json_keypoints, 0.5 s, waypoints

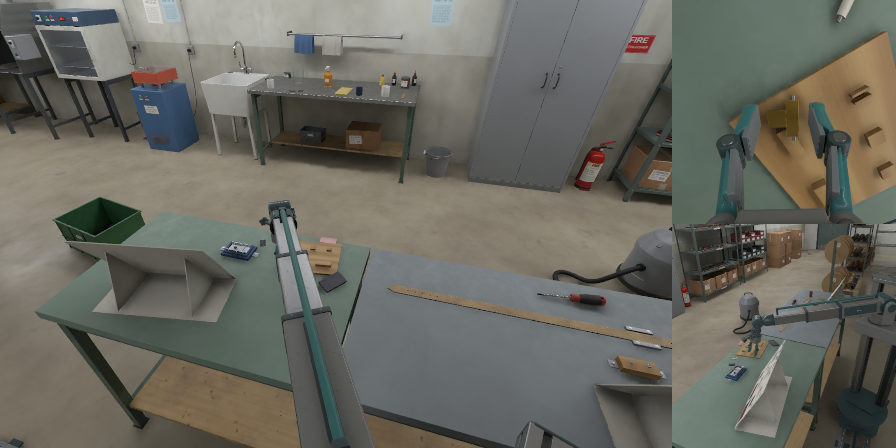R 724 -564 890, 15 -13 -98, 3 -99 14, 45. Base. Camera 6 99 1716, 47 -66 -58, -81 -58 0
{"arm": {"points": [705.6, -548.1, 1007.8, 723.3, -531.4, 885.9, 725.0, -596.2, 894.8]}, "base": [0.0, 0.0, 0.000]}

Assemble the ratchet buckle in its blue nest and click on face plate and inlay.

{"arm": {"points": [706.2, -548.6, 996.0, 723.7, -531.6, 874.0, 725.4, -596.3, 882.7]}, "base": [0.1, 0.0, 0.000]}
